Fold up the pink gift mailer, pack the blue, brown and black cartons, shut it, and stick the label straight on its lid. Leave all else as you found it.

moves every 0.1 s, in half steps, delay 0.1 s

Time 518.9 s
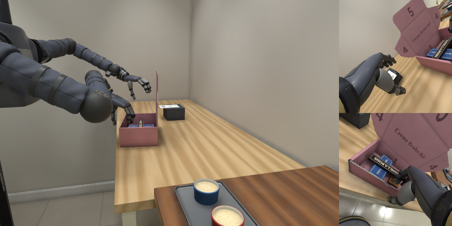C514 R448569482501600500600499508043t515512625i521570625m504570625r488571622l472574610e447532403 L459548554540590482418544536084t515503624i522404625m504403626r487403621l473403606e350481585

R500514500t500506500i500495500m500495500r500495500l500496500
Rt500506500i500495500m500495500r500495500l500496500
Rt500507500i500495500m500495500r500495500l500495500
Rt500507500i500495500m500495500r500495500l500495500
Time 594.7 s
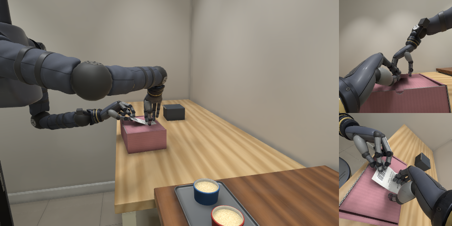C514 R477563473496600497477503597039t515519624i521573626m504573625r488575622l473577609e454512382 L459559475589539474454579460001t513464625i523450626m506444624r490458558l478458552e336575516

Lt502511500i500488500m500489501r500500502l500501501
Lt502512499i501484501m500492501l501503503
Lt503511499i501487499r500503504l500501503
Ri500502500m499505503 Lt504507499r500502504
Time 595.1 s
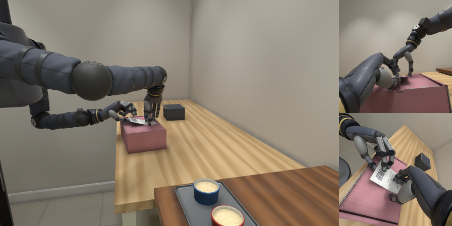C514 R477563474496600497477503597040t515519624i521574625m504573625r488575622l473577609e454512382 L459559475589539474454579460024t512475624i524437626m506435625r490458560l478460555e336575516

Lr500500502l500500502
R501514496496502501500 Lt505502500r500500502
Ri500499500m499506503 Lt505501500r500500502l500500502
L494500498t504500501l500500502
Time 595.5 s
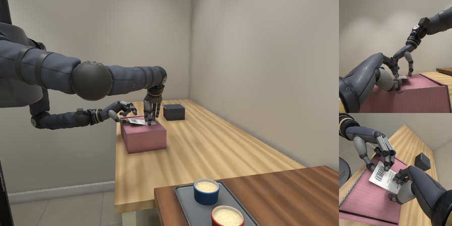C514 R477563474496600496478503597040t515519624i521576625m504573625r488575622l473577609e454512381 L459559475589538474454579460028t515477623i524434625m506435625r490460564l478460557e336575516

Ri500498500m499507503 L491500497t504499501r500500502
L489500494t503499501r500500502l501500501
L487500494t503499500l501500501
Rm499508503 L484500492t503499500
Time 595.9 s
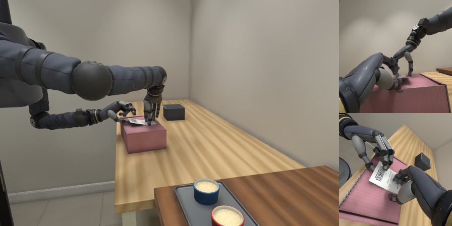C514 R477563474496600496478503597039t515519624i521574625m504573625r488575622l473577609e454512381 L458559475589539475454579460026t515475624i524434625m506435625r490460566l479460559e335574516

L479498493t503499500l500501501
Rm499508503 L480500495t499497500
Rm500508503 L485502495t498497500
L491502497t498498500
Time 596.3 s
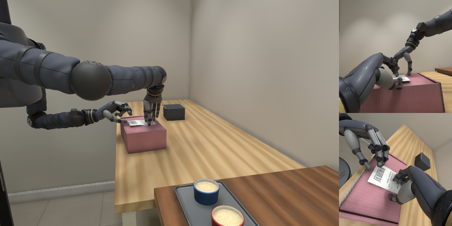C514 R477563473497600496478503597040t515519624i521574625m504574625r488575622l473577609e454512381 L453559473589539474454579460023t517473624i524434625m506435625r490460566l478461560e331574516

hold
Lt499500500
hold
Rm500509503
hold
L504502499
L506502500
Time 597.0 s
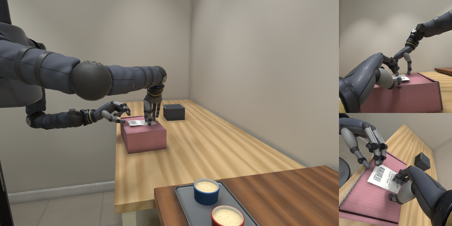C514 R477563473497600496478503598040t515519624i521574625m504574625r488575622l473577609e454512381 L452559473589539474454579460023t515472624i524434625m506435625r490460566l478461560e331574516

hold
Rm499509504
hold
hold
R475500492 L491478527
